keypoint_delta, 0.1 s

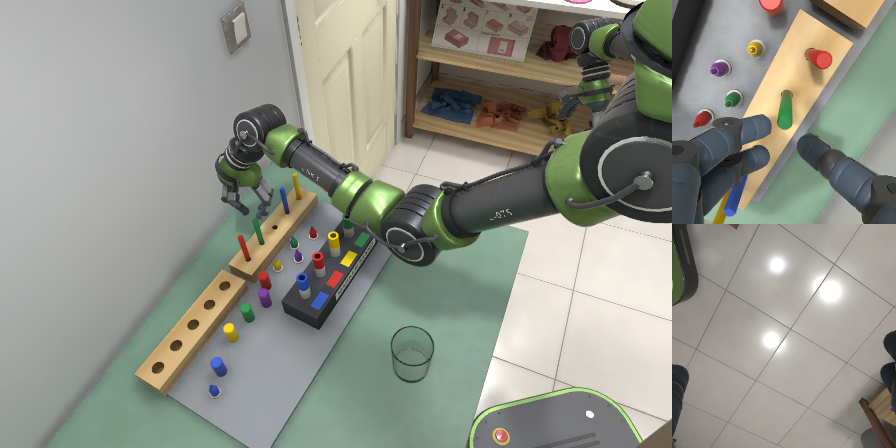R 564 854 1002, 0 100 0, -21 0 98, 126, tips 0 -75 146, 12 74 147, -12 74 147. L -243 781 718, 3 100 -1, -99 3 11, 17, tips 0 18 145, 12 -17 147, -12 -17 147. Base. Camera 935, -6 76 65, 100 8 0

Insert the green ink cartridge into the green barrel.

R500500500 L500507500495501501504501500t500500500i500500500m500500500 B500500500
